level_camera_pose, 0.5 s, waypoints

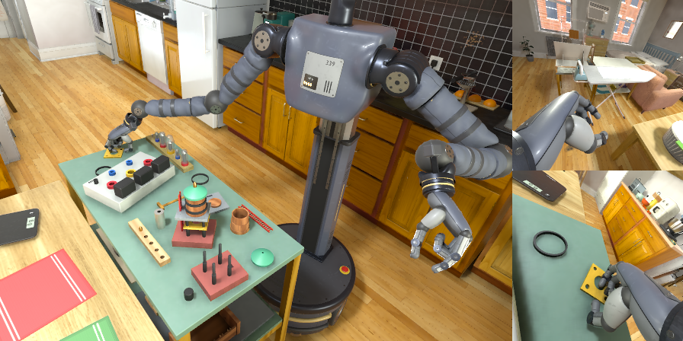R -533 800 1241, 0 100 0, -99 0 -14, 15, tips 17 25 106, 17 68 108, 6 43 74, -10 41 66, -21 39 60. L 353 491 438, -56 68 -48, -65 0 76, 15, tips 15 -26 124, 15 -68 125, 6 -44 74, -10 -40 66, -22 -40 60. Base. Camera 1547, 3 57 82, 100 -6 0
R367700560500600500401500486015t500500500i500500500m500500500r500500500l500500500 L588623360444568452435500576015t500500500i500500500m500500500r500500500l500500500 B500500500

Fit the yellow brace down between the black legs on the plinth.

R367702560500600500401500486014t501502500i500497500r499500500 Lm500500501r501500500
